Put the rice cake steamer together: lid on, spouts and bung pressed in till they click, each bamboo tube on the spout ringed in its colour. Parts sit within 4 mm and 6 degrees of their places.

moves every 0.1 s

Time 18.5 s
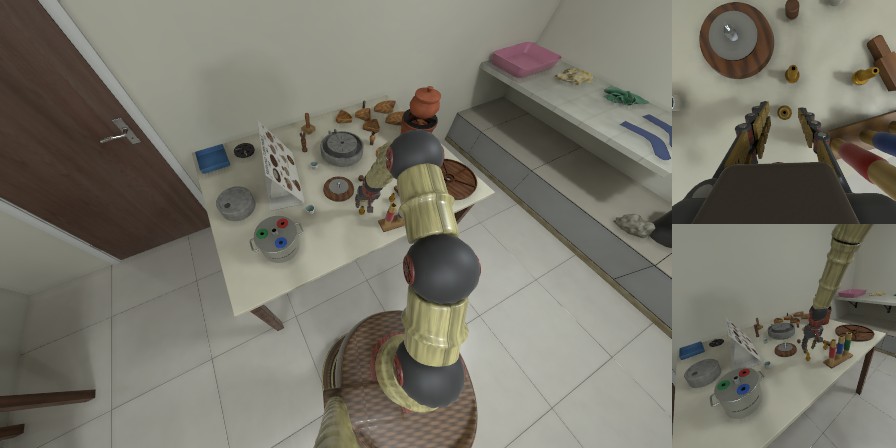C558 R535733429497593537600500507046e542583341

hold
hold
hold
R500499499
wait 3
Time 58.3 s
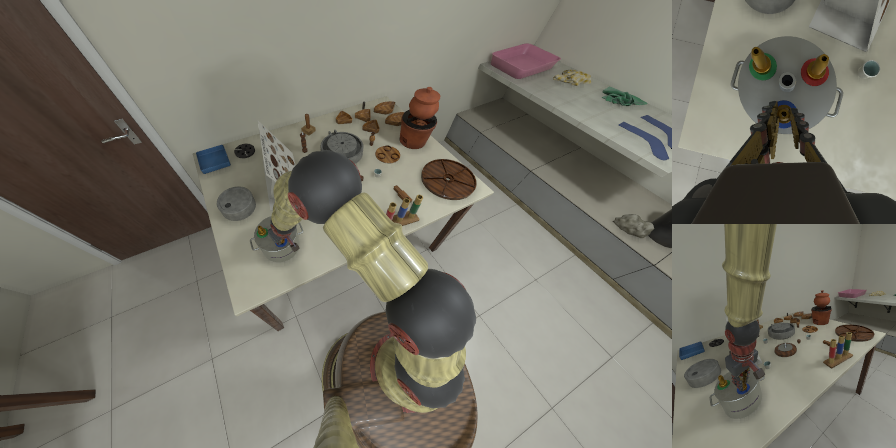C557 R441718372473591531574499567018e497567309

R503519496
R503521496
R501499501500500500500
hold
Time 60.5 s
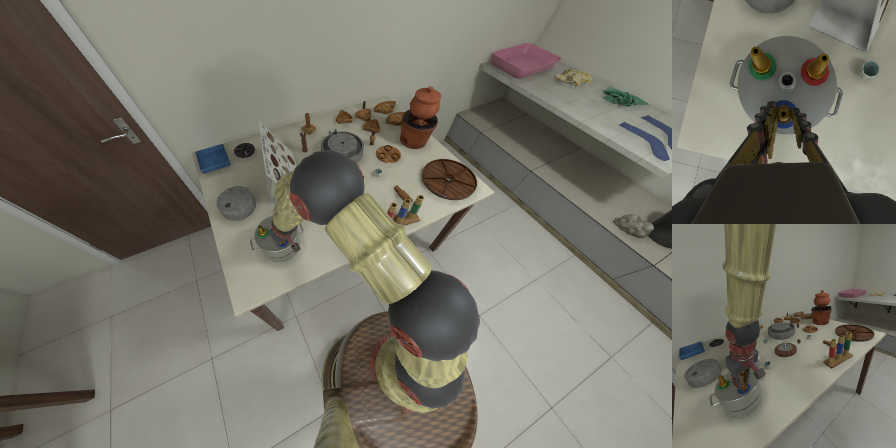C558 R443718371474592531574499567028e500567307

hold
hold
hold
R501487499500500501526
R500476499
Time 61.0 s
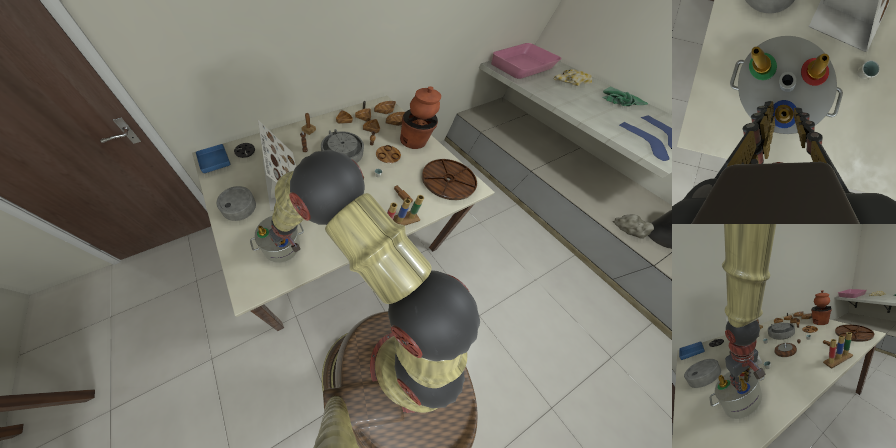C558 R443718371474592530574499567033e500566307

R501470500
R504474501500501500500
R510482511500503500500
R517490521500505500500
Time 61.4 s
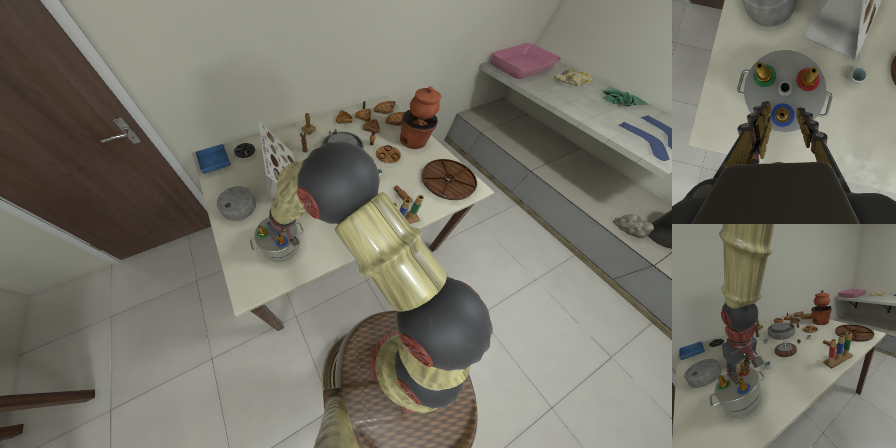C558 R444707373473591531575499566046e504560304

R527496532500507500500
R534497539500509500500
R537497542500509500500
R537496543501510500500
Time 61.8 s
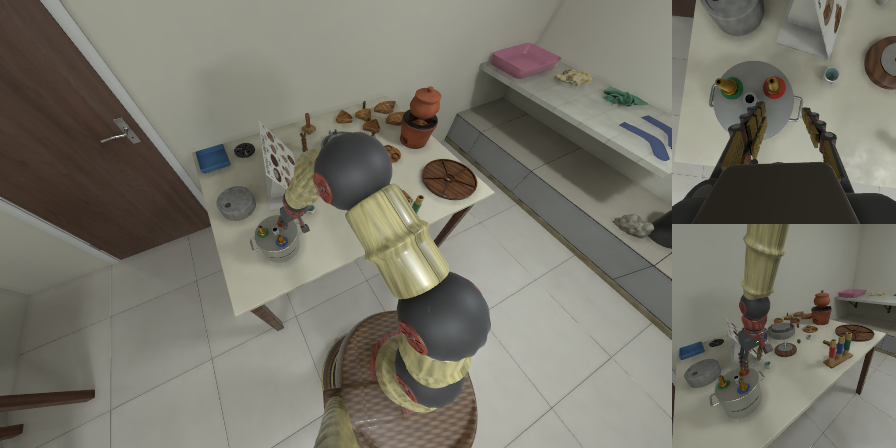C558 R456706388477591533582500557059e509561310

R537497543501510500500
R537499543501509500500
R537500543501509500500
R538500543502509500500
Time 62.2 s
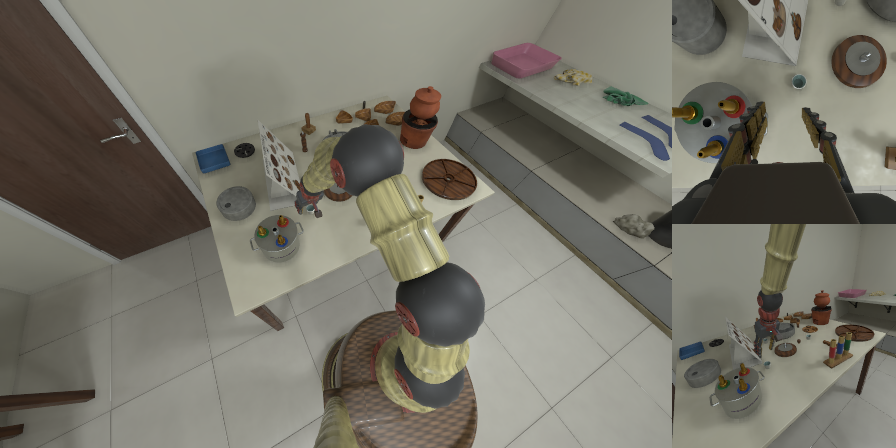C558 R469706404481591536589500547059e515564319

R538500543502509501500
R537501543502508501500
R537502542502508500500
R537502542502508500500
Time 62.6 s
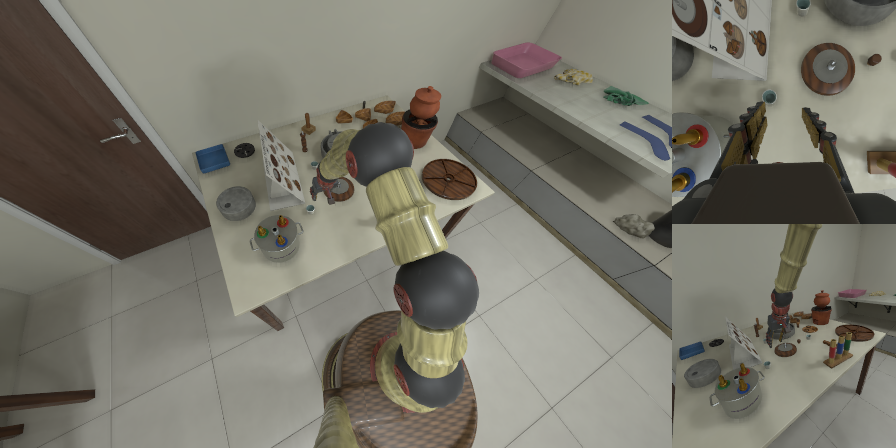C558 R486708425485590540594500534059e521570327

R537502543502508500500
R537504543501507500500
R536505542501507500500
R536506542502507500500
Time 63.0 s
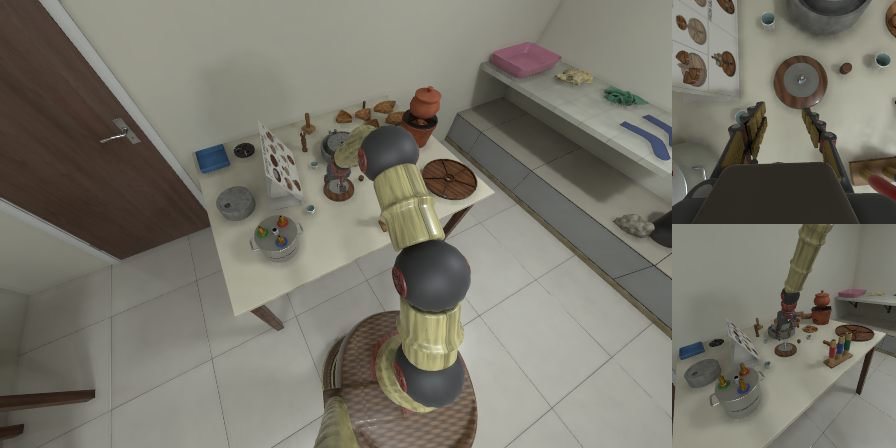C558 R501710443489590542597500524059e528578336

R536506542502507500500
R536508541502506500500
R535510541502506500500
R535512541502506500500
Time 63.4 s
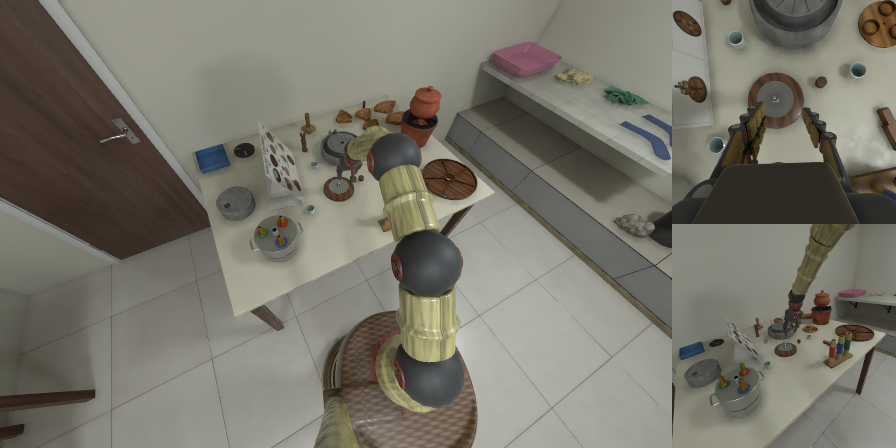C558 R516714461493589544599500515059e534590346

R535514541502505500500
R534517539501505500500
R532523537501505500500
R530527535502504500500
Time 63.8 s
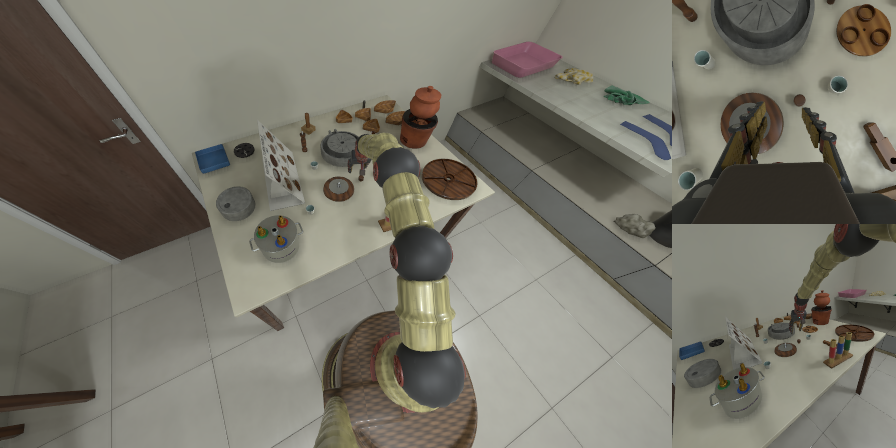C558 R530722478496589545600500507059e540608355

R524534528502503500500
R518536520
R509532510501501500500
R503523503
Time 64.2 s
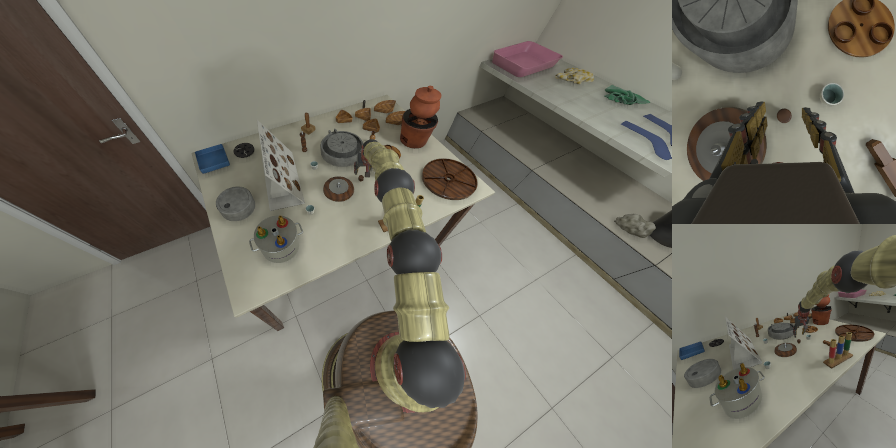C558 R538737487497589545600501504059e543630359

R500511499
hold
hold
hold
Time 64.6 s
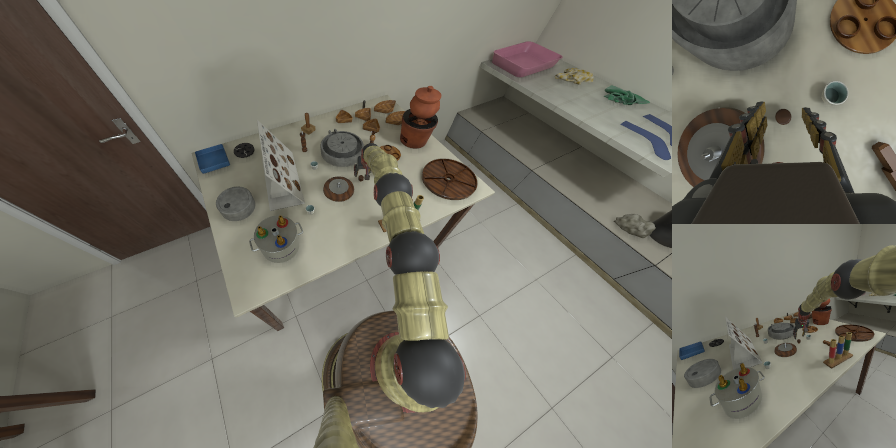C558 R538741488498589546600501504059e543633360

hold
R499498498
R499498497
hold
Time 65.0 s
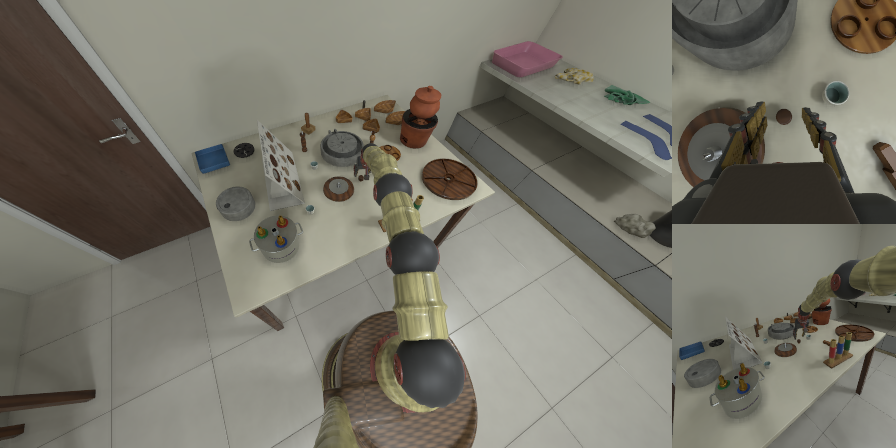C558 R537741488498589546600501504059e543634360

hold
hold
R500505497500501500492
R500512497
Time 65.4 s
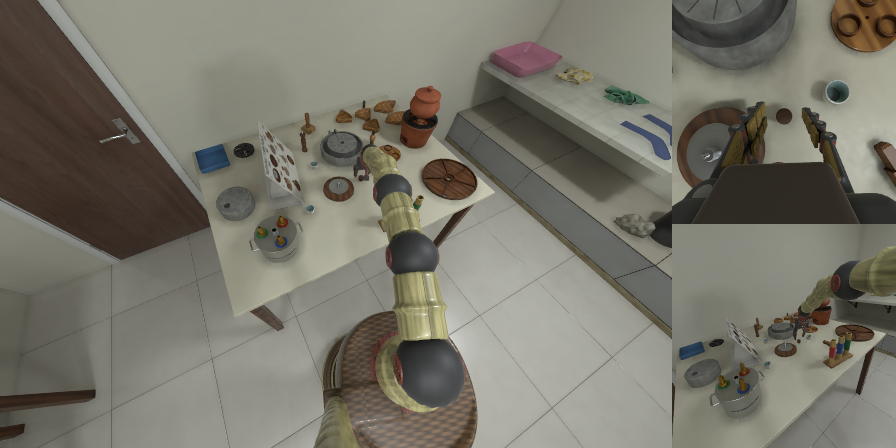C558 R537742488498589546600500504059e543634360

R500517497
R500515498
R500513497
R500509497
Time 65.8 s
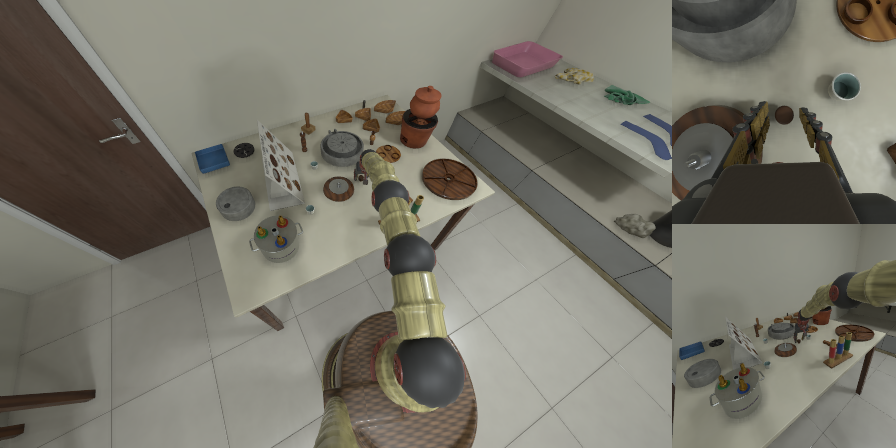C558 R537750488498589546600500503051e543641360

hold
hold
R501497498
R501498497
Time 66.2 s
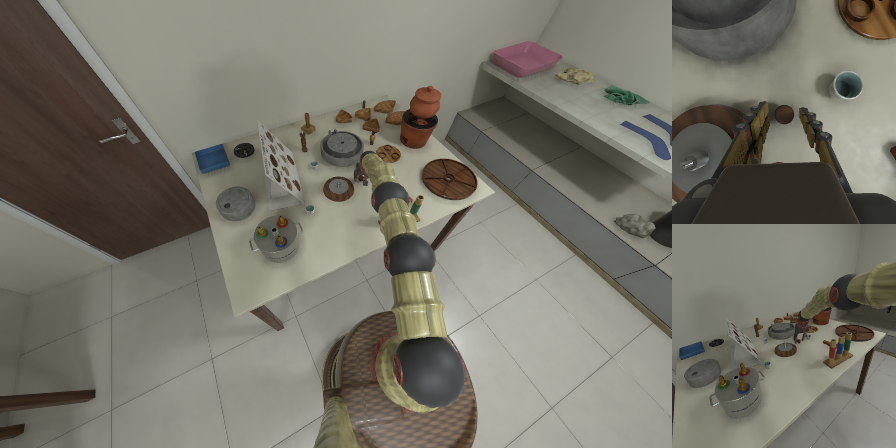C558 R537751488498589546600500503051e543643360

R501498498500500500460
R500497498501500500460
R500498497501500500460
hold
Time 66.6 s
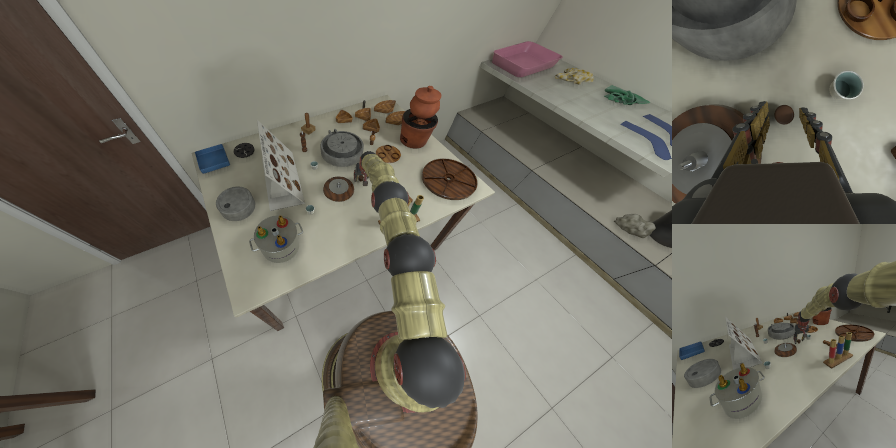C558 R537751488498588547600500503050e543642360

hold
R501498497500500500460
R501498497500500500460
R501497498500500500466
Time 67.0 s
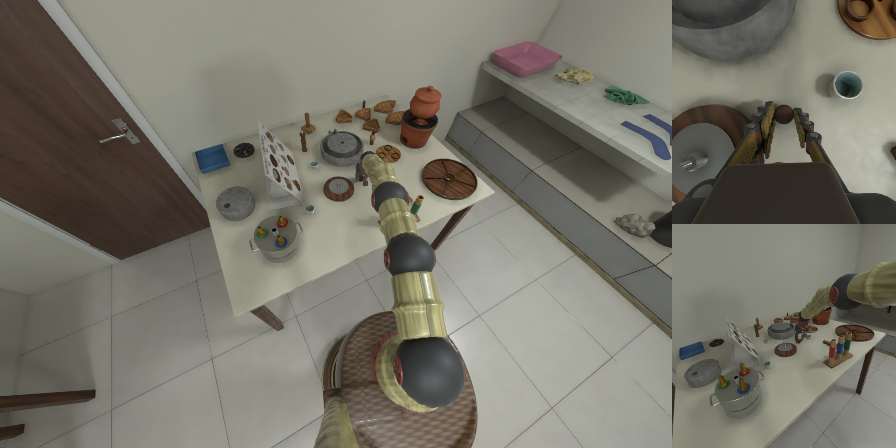C558 R537751488498589547600500503031e543642360

hold
hold
R500497497
hold
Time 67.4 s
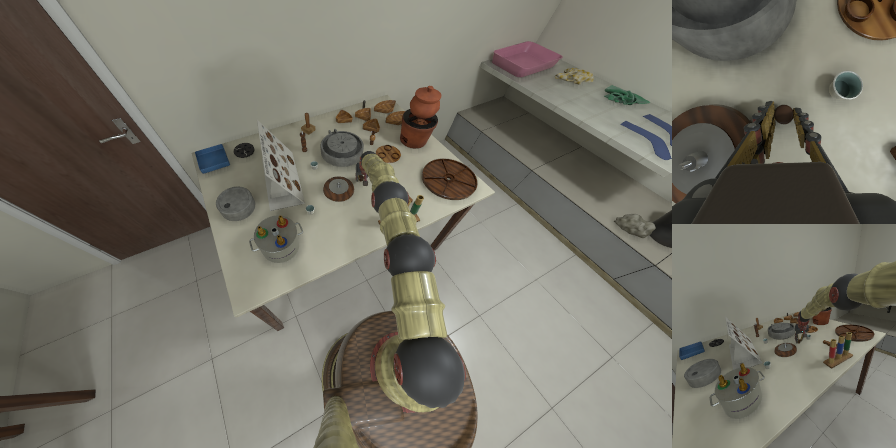C558 R537751488498589546600500503030e543642360

R500495497
R500487497
R500475497
R497460493500499500500
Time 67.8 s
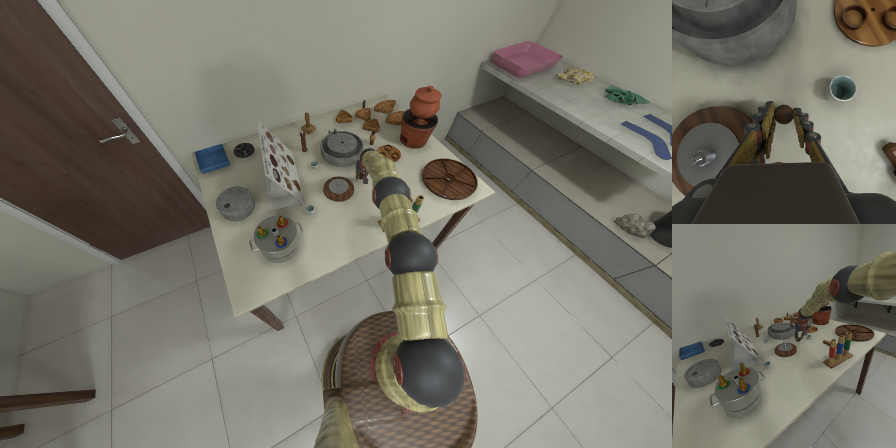C558 R537744487498588547600500503030e543637360

R492451488
R485448482499498500500
R479453477499497500500
R474458473499496500500
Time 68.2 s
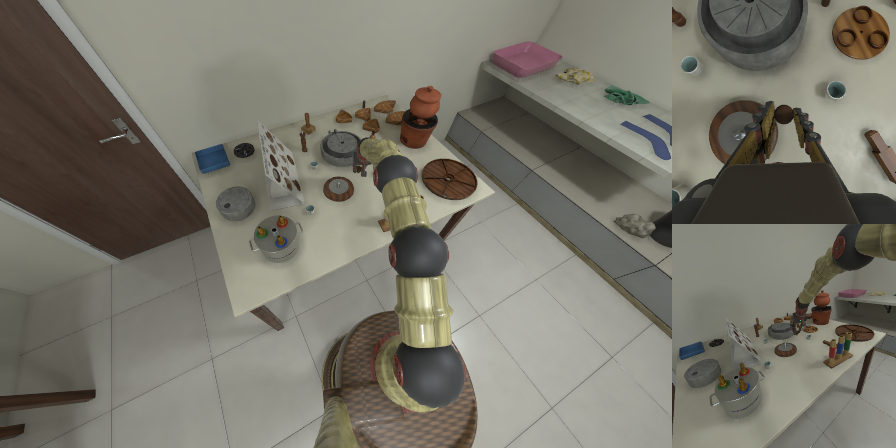C558 R530725480497588547600500507030e540613356

R471464469499496500500
R468468466499496500500
R466472464499495500500
R465475463499494500500
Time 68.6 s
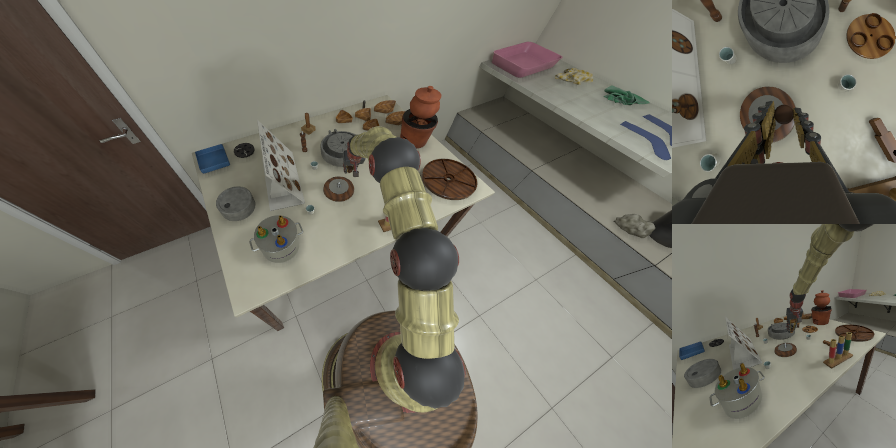C558 R517712466494588547599500513030e535593348

R465479462499494501500
R464481461499494501500
R463483461499494500500
R462485461499494500500
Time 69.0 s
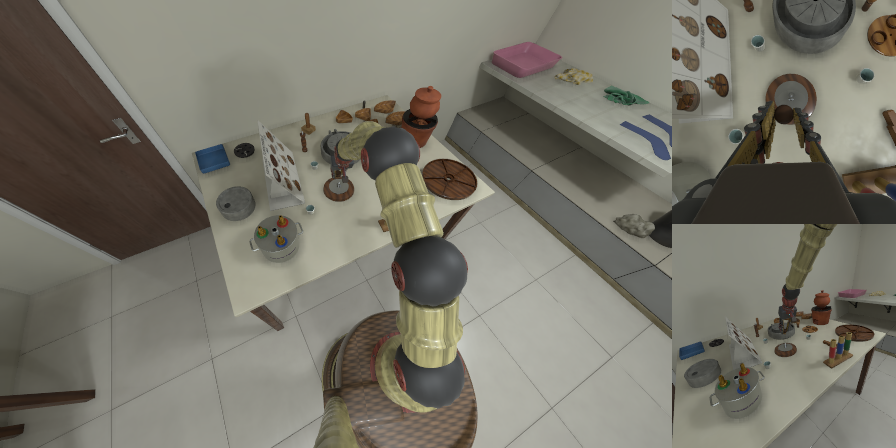C558 R501705451490588546598500522030e528580338

R462487461499493500500
R463489460499493500500
R463490460499493500500
R462491460499493500500
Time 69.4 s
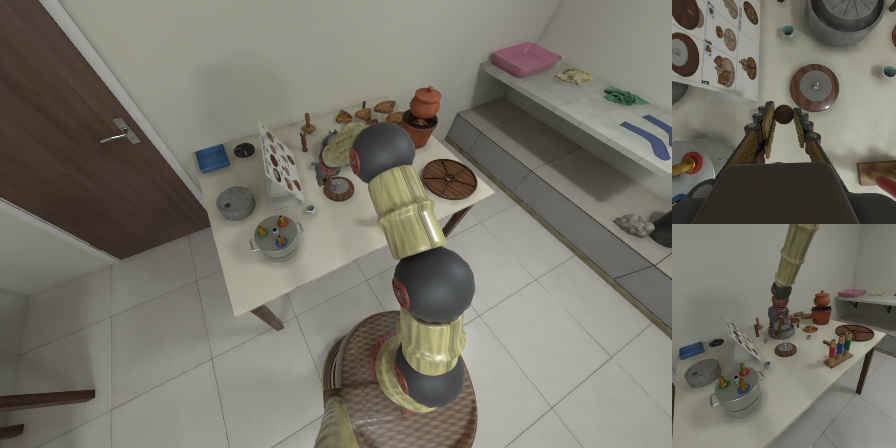C558 R485701435486588544595500531030e522571329

R462492460499492501500
R462494460499492501500
R462495460499492500500
R462496460500492500500
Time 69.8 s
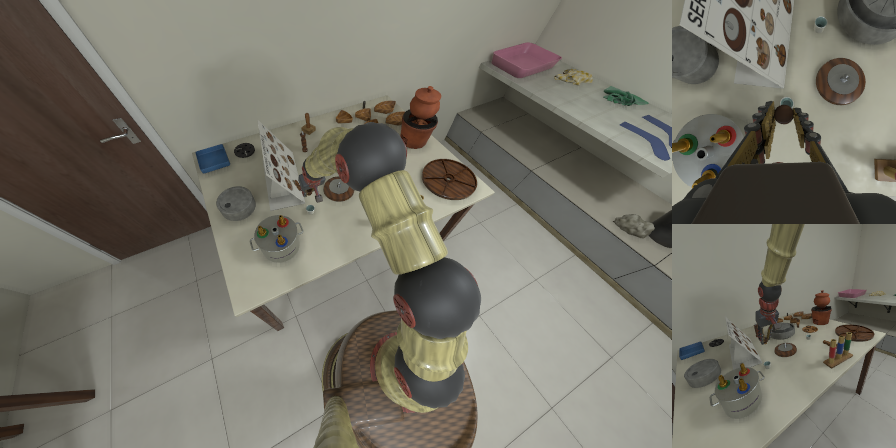C558 R471699420481589542592500540030e516565321

R462496460500492501500
R463499459499491501500
R462500460499491500500
R462502460500491500500
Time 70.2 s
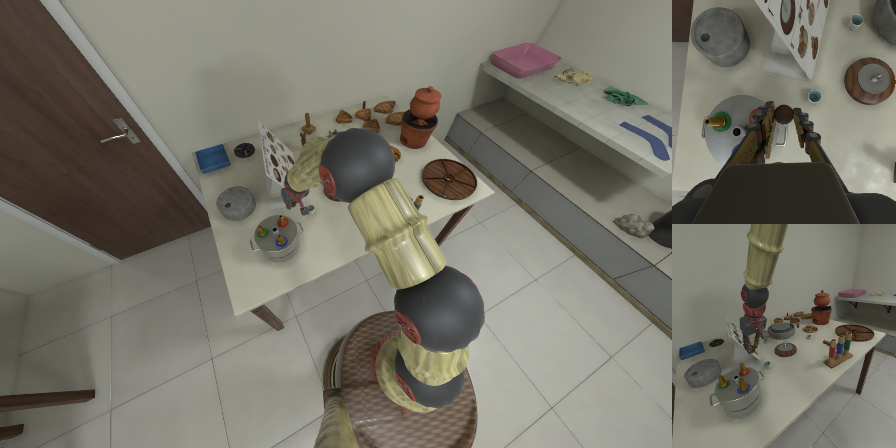C558 R455699404476589540586500551030e510562313

R462503460500491500500
R464507461499491501500
R466510463499492501500
R473514470500493500500
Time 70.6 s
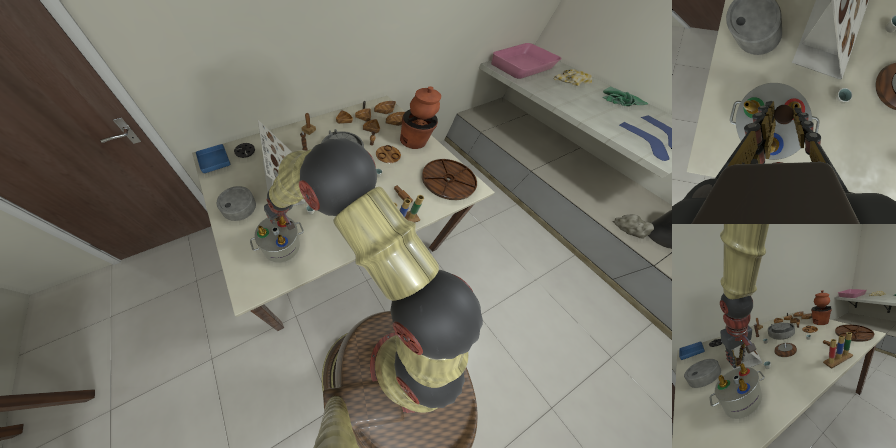C558 R438703387471589536578500562030e504562308

R481516479500495500500
R490516488
R497515495
R500508498
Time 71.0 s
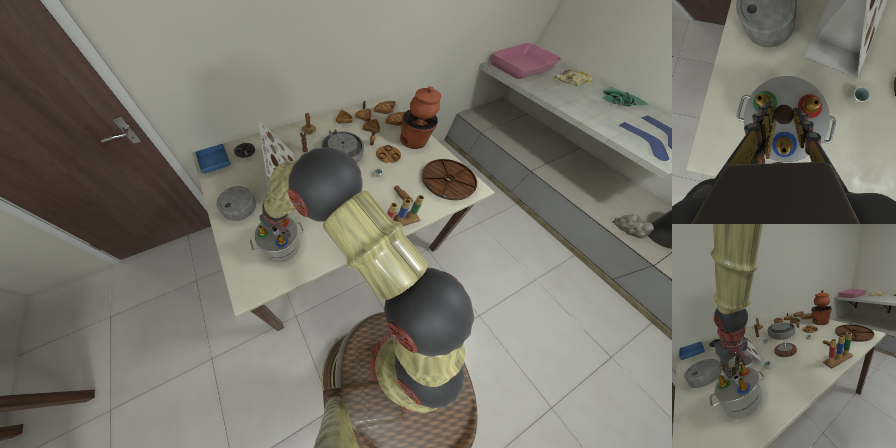C558 R434710383470589535576500565030e499566308

hold
hold
hold
hold
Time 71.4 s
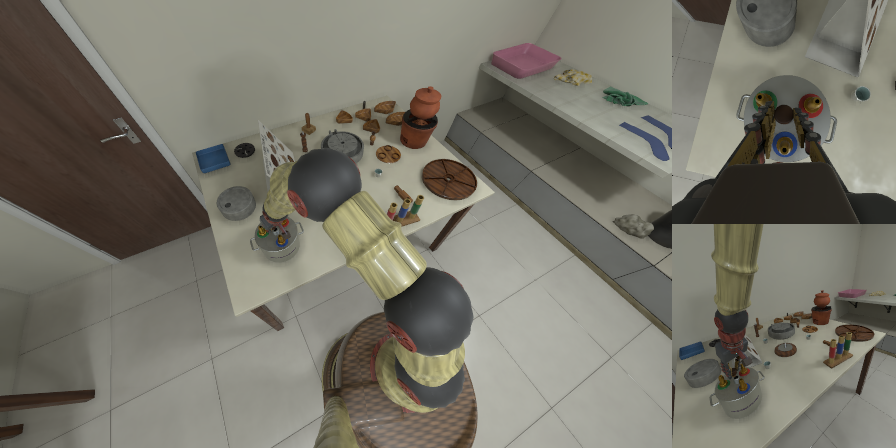C558 R434710383470589535576500565030e499567308

hold
R502498500
R503498501
hold
hold
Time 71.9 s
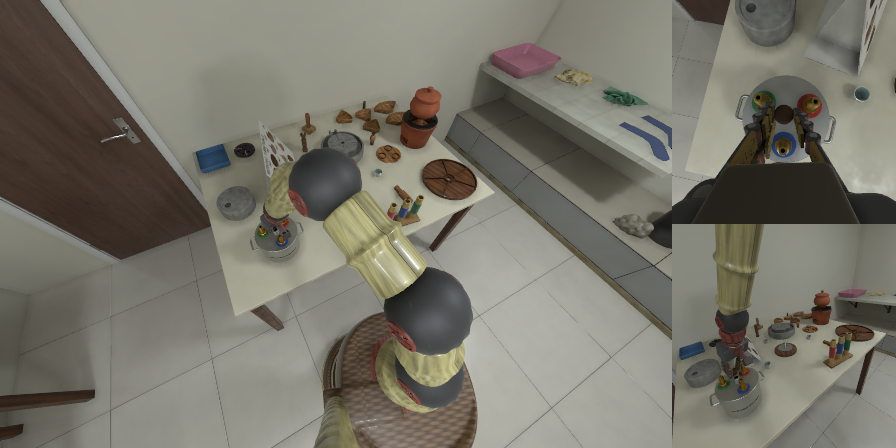C558 R434710383470589535576500565030e499567309

hold
hold
R502499498
R503500498
R504501499
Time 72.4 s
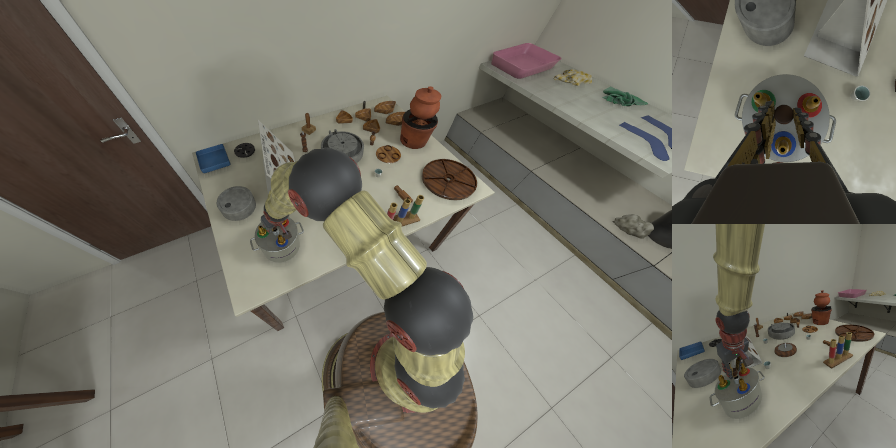C558 R435711383470589535576500565030e499567309

R503501499
R502502499
R501503499
R501504499
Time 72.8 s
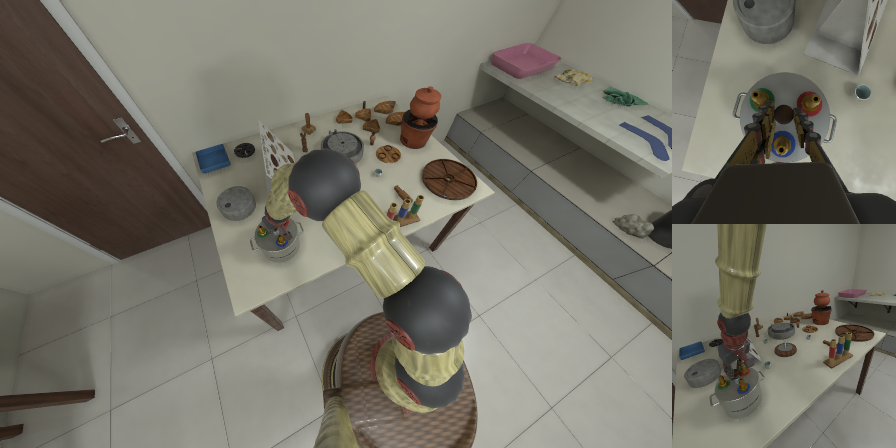C558 R435713383470589535576500565030e499568309

R501504499
R501503499
R501503499
R502505498
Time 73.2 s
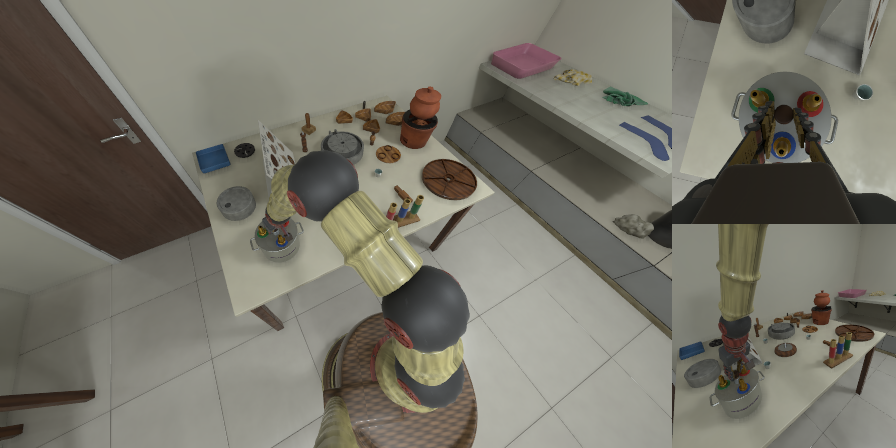C558 R435714383470589535576500565030e498569310

R502507498
R502509498
R502510498
R502509497
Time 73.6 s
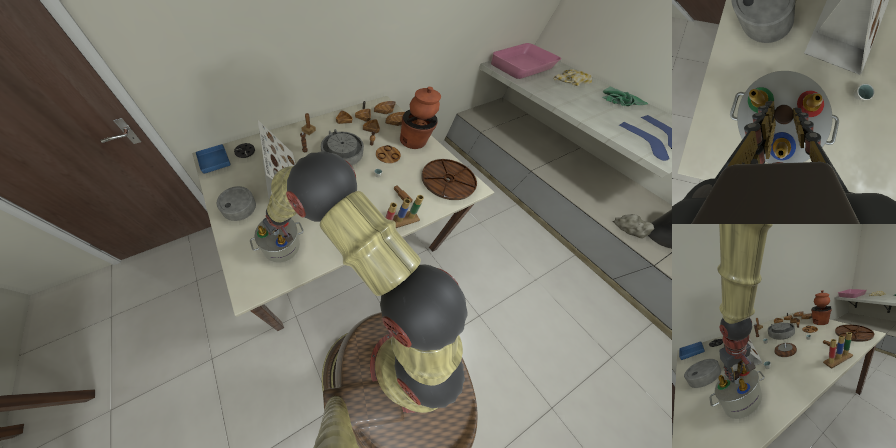C558 R434716384469588536576500565030e497570311

R503511497
R503514497
R503516496
R503518496
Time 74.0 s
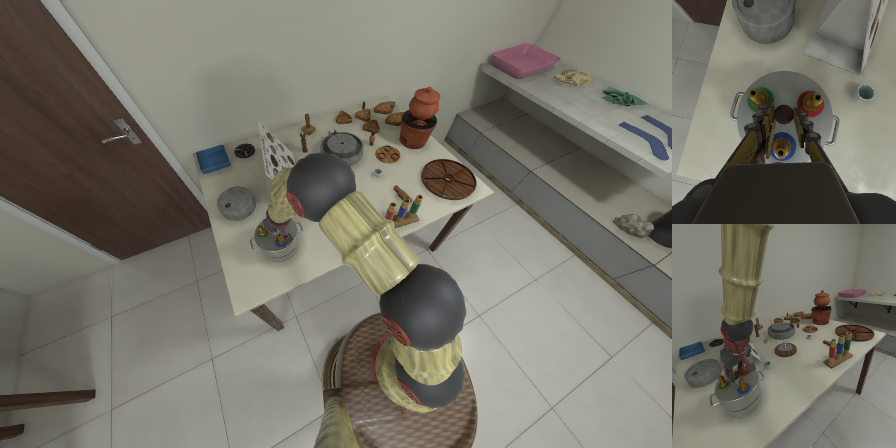C557 R434716384469588536576500565030e496571313

R503520496
R501499500500500500500
hold
hold
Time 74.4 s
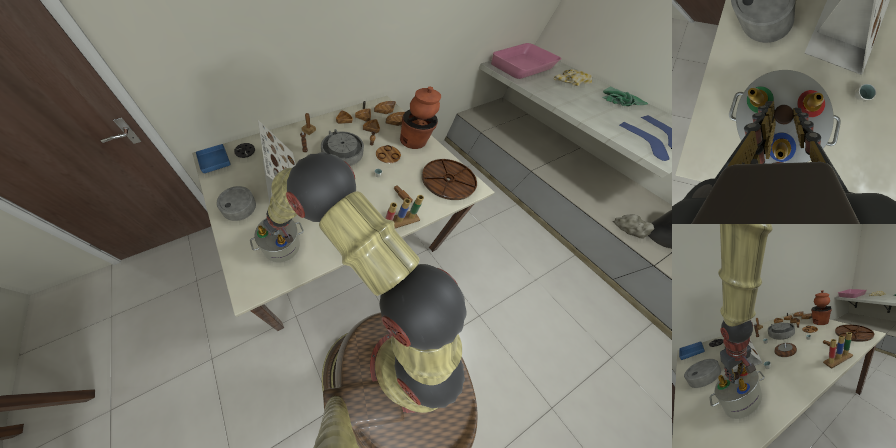C558 R435717383469588536576500565030e497571312

hold
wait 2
R502498499
hold
hold
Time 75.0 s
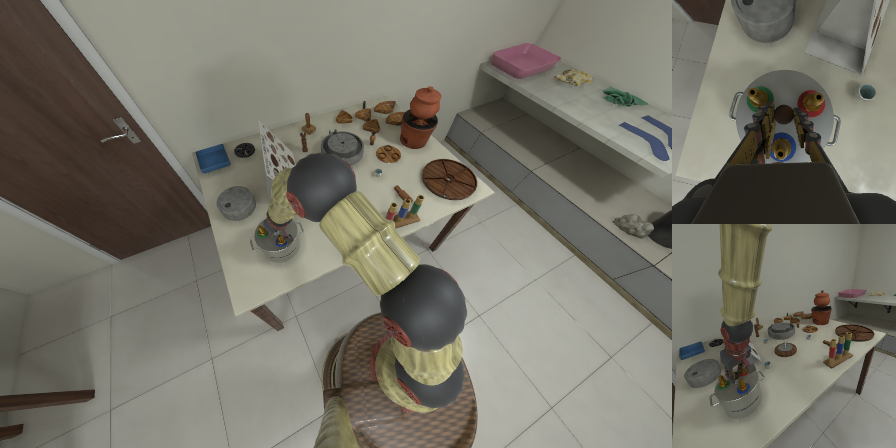C558 R435717383469588536576500565030e497571311

hold
hold
R502498499500500500511
hold
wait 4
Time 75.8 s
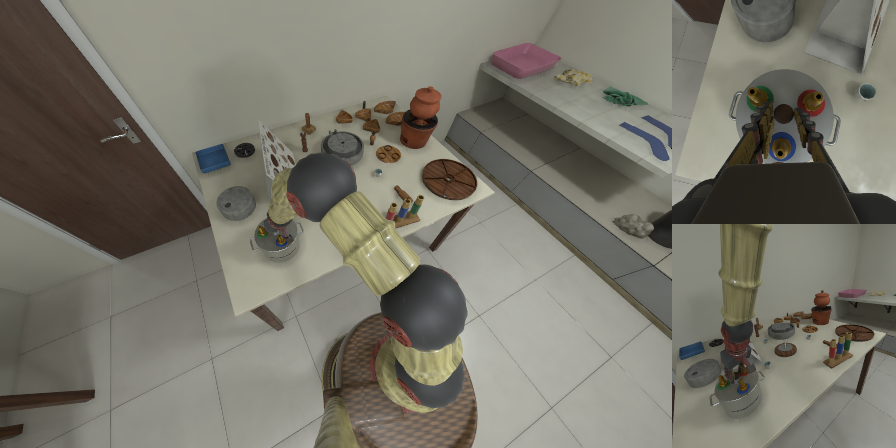C558 R435717383469588536576500565038e497571311

hold
hold
hold
hold
R501488499500500500517
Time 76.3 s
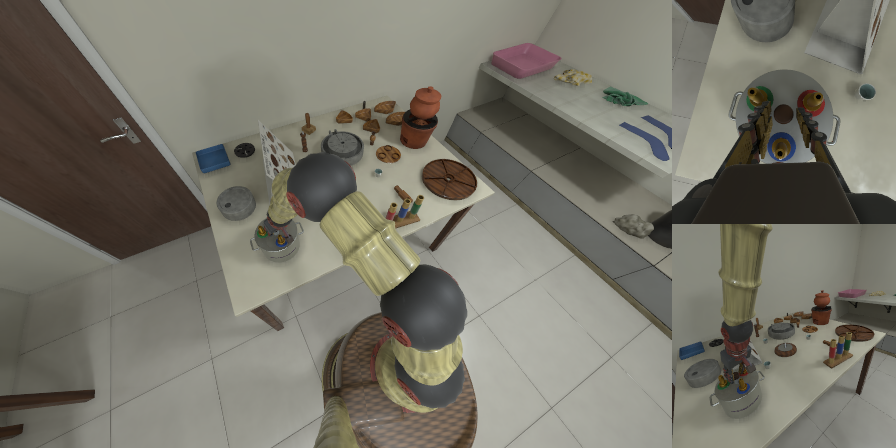C558 R435717383469588536576500565041e497571311

R501478500
R503475501
R509482501500501500500
R522488504500503500500
